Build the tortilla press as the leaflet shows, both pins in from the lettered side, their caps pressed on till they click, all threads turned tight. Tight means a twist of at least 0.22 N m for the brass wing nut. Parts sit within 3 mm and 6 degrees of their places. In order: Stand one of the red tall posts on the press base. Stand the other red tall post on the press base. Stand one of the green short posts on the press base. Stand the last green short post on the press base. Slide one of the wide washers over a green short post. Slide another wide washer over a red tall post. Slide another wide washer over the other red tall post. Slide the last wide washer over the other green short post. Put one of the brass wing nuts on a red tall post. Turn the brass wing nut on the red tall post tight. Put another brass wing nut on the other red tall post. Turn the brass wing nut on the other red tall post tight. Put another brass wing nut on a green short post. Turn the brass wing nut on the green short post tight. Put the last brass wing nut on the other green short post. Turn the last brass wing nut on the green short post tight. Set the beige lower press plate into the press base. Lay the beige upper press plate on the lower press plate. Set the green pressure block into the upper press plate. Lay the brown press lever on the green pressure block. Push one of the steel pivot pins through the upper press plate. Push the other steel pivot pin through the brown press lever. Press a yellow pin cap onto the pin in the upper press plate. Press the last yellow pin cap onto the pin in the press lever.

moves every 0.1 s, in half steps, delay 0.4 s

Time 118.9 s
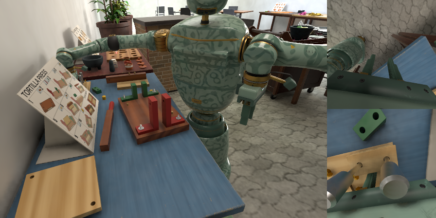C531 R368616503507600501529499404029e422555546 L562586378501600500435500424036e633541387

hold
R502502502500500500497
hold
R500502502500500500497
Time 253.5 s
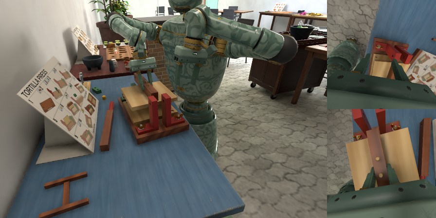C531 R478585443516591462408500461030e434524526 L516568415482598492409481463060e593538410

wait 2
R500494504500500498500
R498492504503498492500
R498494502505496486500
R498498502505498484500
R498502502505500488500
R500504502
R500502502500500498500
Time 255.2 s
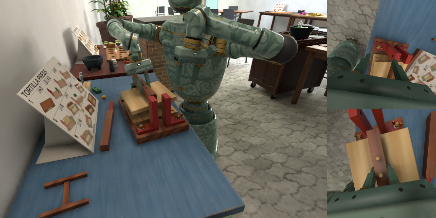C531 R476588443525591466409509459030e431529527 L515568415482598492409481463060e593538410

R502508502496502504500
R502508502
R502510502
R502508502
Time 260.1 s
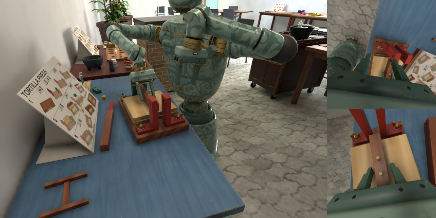C531 R478598443523581447408500460034e426535531 L516568416482598492409481463060e593538410

R502500498500502502500
R504500496
R504500494
hold
R502502498
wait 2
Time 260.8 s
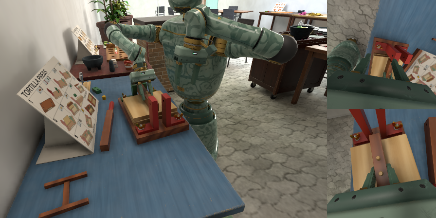C531 R478598443523582447408500460030e426535530 L515568416482598492409481463060e593538410

R500500498
R498500496
hold
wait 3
R498500500500500500522
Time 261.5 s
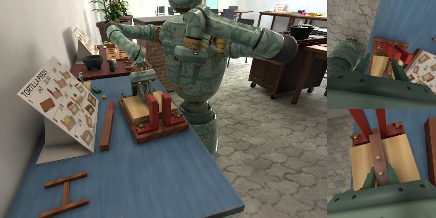C531 R479598442523582447408500461030e427535530 L516568416482598492409481463060e593538410

hold
hold
hold
hold
hold
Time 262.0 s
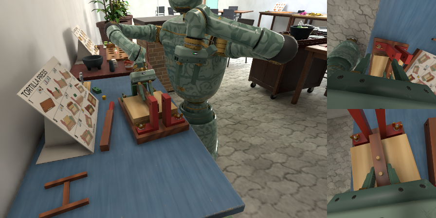C531 R478598442523582447408500461048e427535530 L516568416482598492409481463060e594538410

R502488500
R502472500500502500500
R498448502500504500500
R487434509500508500500
R453446534504530502500
R419468557508554503500
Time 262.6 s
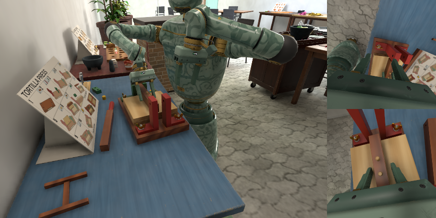C531 R478596442523582447408500461052e427535530 L516568415482598492409481463060e593538410

R402488570508570501500
R402500572510576501500e489458555
R408506568510578499500
R414506565512580499500
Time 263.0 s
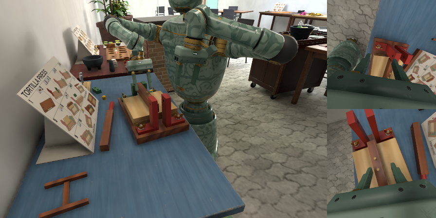C531 R472586446514583446403500475052e426528534 L516568415482598492409481463060e593538410

R420506564512582497500
R424504564510580495500
R427504562508580495500
R427504562508580495500
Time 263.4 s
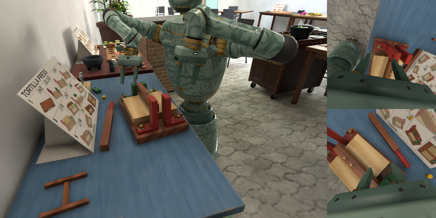C531 R452586461486586451404501529052e423520546 L516568416482598492409481463060e593538410

R431504562507580493500e501488516
R432504563507582491500e499492516
R432502563505582490500
R432502565503580490500
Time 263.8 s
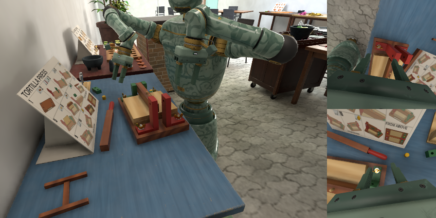C531 R436586473467590471436501576052e423517550 L516568416482598492409481463060e594538410

R430504566501580490500
R428504566501580490500
R424504570499580490500
R422508574499578492500
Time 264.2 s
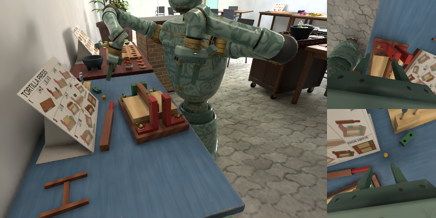C531 R422587486464593495488501599052e422516554 L516568415482598492409481463060e593538410

R424532572497572492500
R432558565497562494500
R454576542498536498500
R478576520
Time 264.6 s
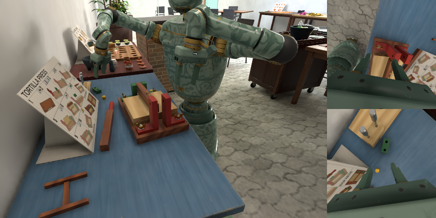C531 R406588500474596513545500589052e419519562 L516568415482598492409481463060e593538410

R493558507
R500534502
R502516500
R502504500500500500500
